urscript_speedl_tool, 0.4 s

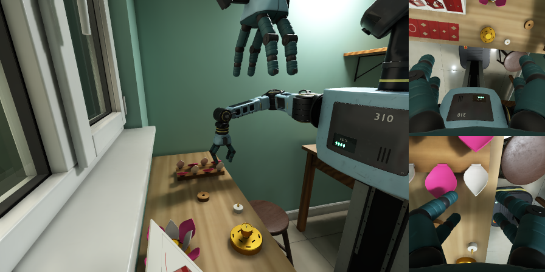R 79 389 859, 0 100 -1, 97 0 24, 50, tips 19 -33 131, 19 33 131, -19 34 131, -19 -33 131. L 110 -13 392, 0 100 0, -29 0 96, 112, tips 19 66 131, 19 -66 131, -19 -66 131, -19 66 131. Base. Camera 498, -1 30 95, 100 3 0

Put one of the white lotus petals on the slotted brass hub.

speedl(in_tool([0.013, 0.002, -0.001, -0.01, 0.00, 0.04]), a=5) # right
rq_move(139) # right
set_thumb([0.000, 0.000, 0.000]) # right
set_index([0.000, 0.000, 0.000]) # right
set_middle([0.000, 0.000, 0.000]) # right
set_ring([0.000, 0.000, 0.000]) # right
speedl(in_tool([0.000, 0.000, 0.000, 0.00, 0.00, 0.00]), a=5) # left
rq_move(0) # left
set_thumb([0.000, 0.000, 0.000]) # left
set_index([0.000, 0.000, 0.000]) # left
set_middle([0.000, 0.000, 0.000]) # left
set_ring([0.000, 0.000, 0.000]) # left
set_base([0.000, 0.000, 0.000])
